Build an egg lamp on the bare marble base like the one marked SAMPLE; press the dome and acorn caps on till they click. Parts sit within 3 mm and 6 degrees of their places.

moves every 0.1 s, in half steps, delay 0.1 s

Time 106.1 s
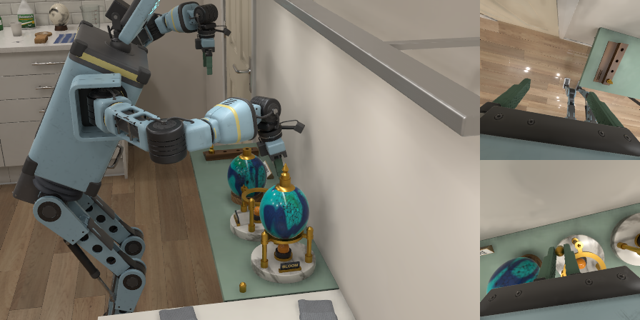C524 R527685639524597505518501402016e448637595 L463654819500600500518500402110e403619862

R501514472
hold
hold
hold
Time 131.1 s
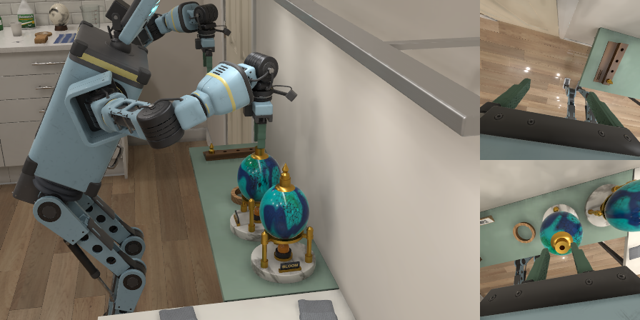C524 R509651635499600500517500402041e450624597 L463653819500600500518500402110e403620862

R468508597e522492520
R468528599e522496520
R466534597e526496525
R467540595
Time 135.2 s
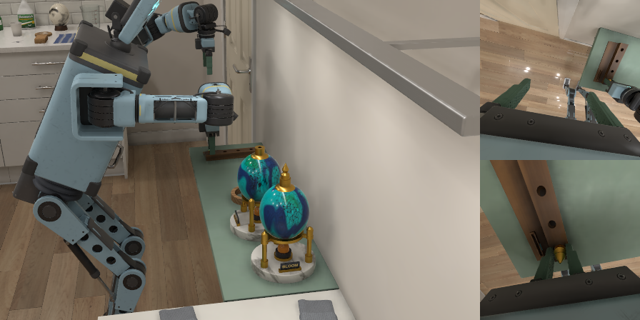C524 R469713755499600500518500402021e480645679 L463654819500600500518500402110e403619862

hold
hold
R500480500e502482500
R502458496e505470494
R508436477e507460475
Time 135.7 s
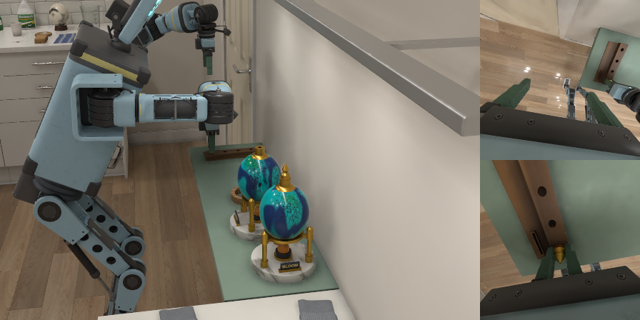C524 R469707754499600500518500402021e480641679 L463654819500600500518500402110e403620862

R515424451
R525426428
R528442414
R531450407
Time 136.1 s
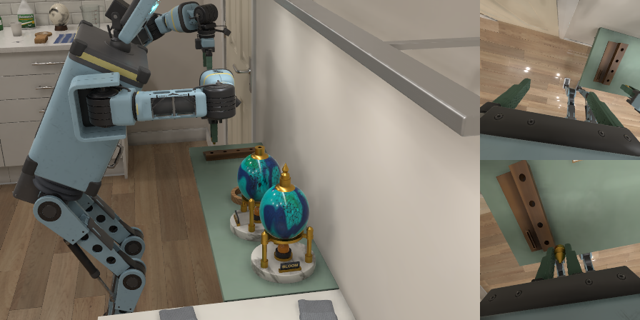C524 R474692738500600501518501402021e482633664 L464654819500600500518500402110e403619862

R531452407e495474407
R531454405e487470402
R531454407
R531452405
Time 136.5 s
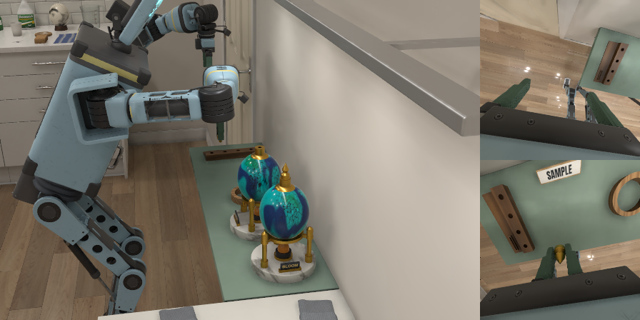C524 R480683720500600501518501402021e479628643 L464653819500600500518500402110e403619862

R529458404498500502500
R531454405
R533454405
R531454405e459484424
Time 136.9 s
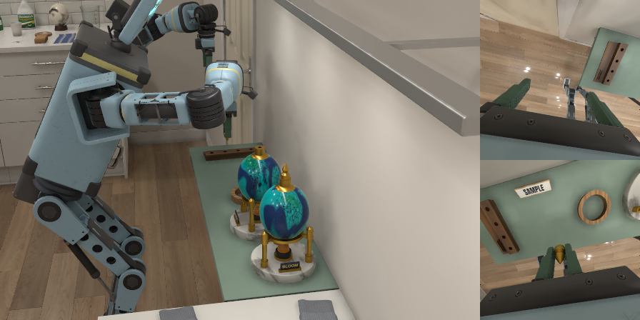C524 R487674700499600500518501402021e472626624 L464654819500600500518500402110e403620862

R531454407e456486431
R531454405e456492435
R531454405e457494444
R531452405e458490452
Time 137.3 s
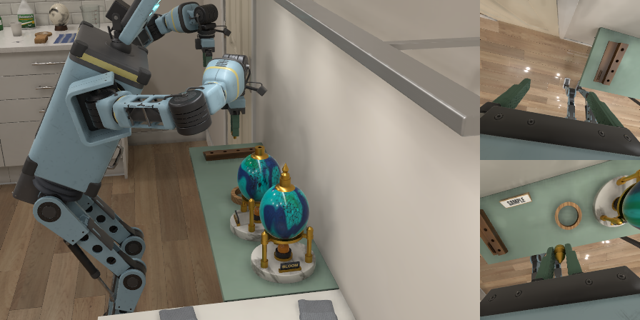C524 R494664679499600500518501402021e463623610 L464653819500600500518500402110e403620862

R533454405
R531456405
R531456407
R533456405
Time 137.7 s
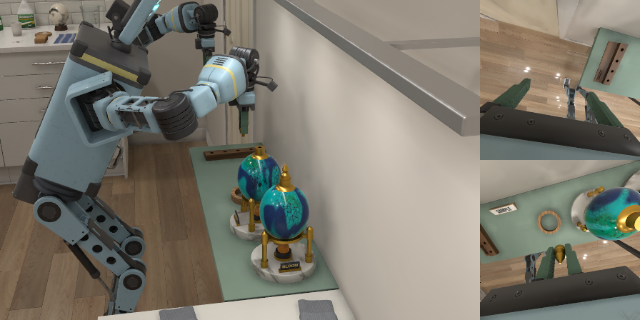C524 R502653656499600501518501402021e455623602 L464654819500600500518500402110e403620862

R533460405
R534470401e478494482
R534484403e479494484
R528500420
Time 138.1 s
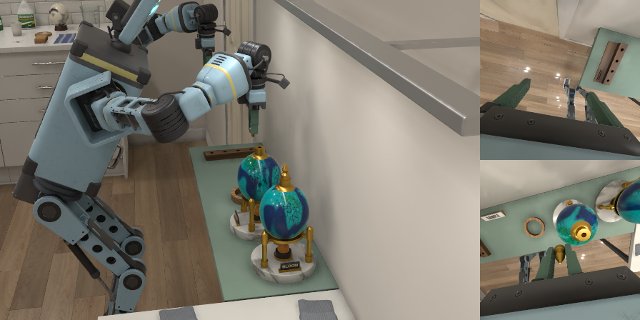C524 R508648638499600501518501402021e450622597 L464653819500600500518500402110e403619862

R519516446
R513514471
hold
hold
